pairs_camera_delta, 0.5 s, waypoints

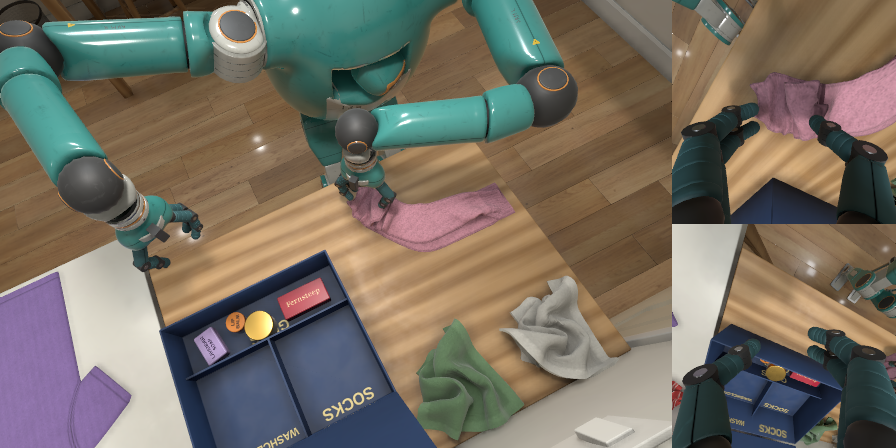R -284 39 733, 10 37 92, 57 -78 26, 52, tips 0 -35 145, 12 34 147, -12 34 147. L 67 -58 890, 14 41 90, 87 38 -31, 55, tips 0 37 145, 12 -35 147, -12 -35 147. Base. Camera 852, -9 -38 -92

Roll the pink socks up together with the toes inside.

R: position x=+0 y=+0 z=+0 thumb thumb_x=+0 thumb_y=+0 thumb_z=+0 index index_x=+0 index_y=+0 index_z=+0 middle middle_x=+0 middle_y=+0 middle_z=+0 | L: position x=+9 y=+9 z=+23 rotation rx=+1.1 ry=-2.3 rz=+0.8 grip=+1 thumb thumb_x=+0 thumb_y=+0 thumb_z=+0 index index_x=+0 index_y=-1 index_z=+0 middle middle_x=+0 middle_y=+0 middle_z=+0
